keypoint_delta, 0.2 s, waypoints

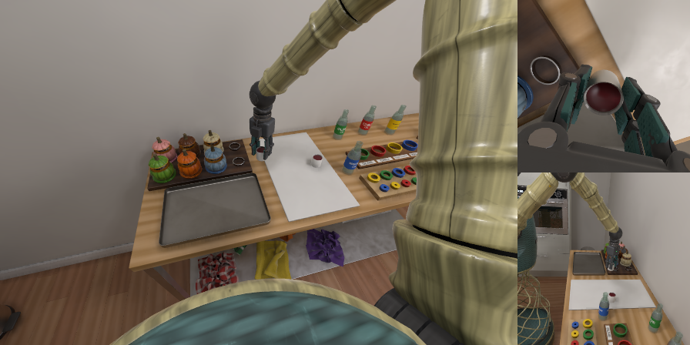R 12 507 625, 0 100 -1, 86 0 -51, 42. Base. Head -16 45. Camera 619, 0 71 70, 100 0 0

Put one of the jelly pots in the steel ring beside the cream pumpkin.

R462501541503500500495501505 B500500500
